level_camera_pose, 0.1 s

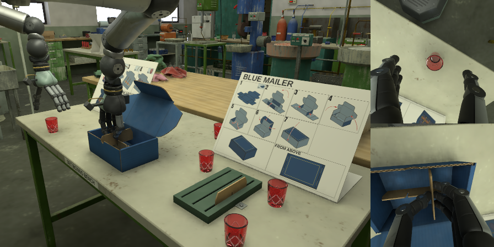R -245 365 934, -9 99 9, -68 -13 72, 0, tips 0 -8 145, 23 8 146, 0 7 146, -23 7 146. L -556 331 1149, 7 100 -7, -92 9 37, 126, tips 0 75 145, 23 -74 146, 0 -74 147, -23 -74 146. Base. Camera 1220, 0 33 94, 100 1 0
R439591483491599509432487572000t500500500i500500500m500500500r500500500 L361583537507600493408509537126t500500500i500500500m500500500r500500500 B500500500

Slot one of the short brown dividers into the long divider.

R439594484492599509432487572000t500512494i500494497m500492497r500493497 Lr500500501
